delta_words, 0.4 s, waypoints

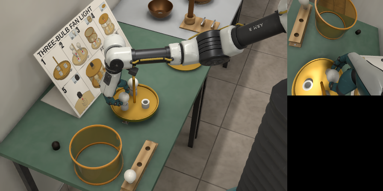R -85 1018 898, 39 88 27, -66 47 -58, 32, tips 11 22 124, 24 69 125, 6 70 126, -10 41 57, -22 41 52. Base. Camera 1115, -1 75 66, 100 1 0

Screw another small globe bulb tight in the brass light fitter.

R away 3 cw 40 close 18t509529491i498486496m499484493r500501499l500500499 B500500500
